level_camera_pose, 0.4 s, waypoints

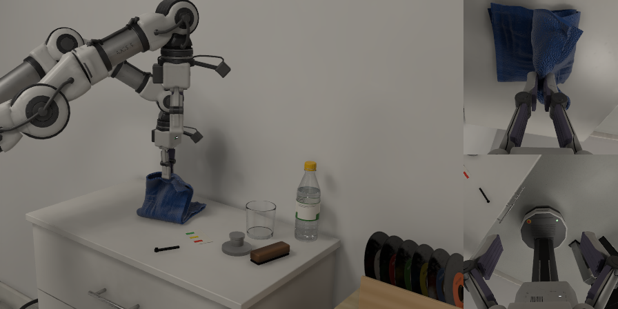R -104 288 1183, 0 100 0, 7 0 -100, 96. L -174 545 1674, -1 100 -1, -41 -1 -91, 7. Camera 672, 1 28 96, 100 -2 0
R474572546500600500507500400096 L456636669499600499459499409007

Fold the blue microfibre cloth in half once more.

L462654681500600500458500409005
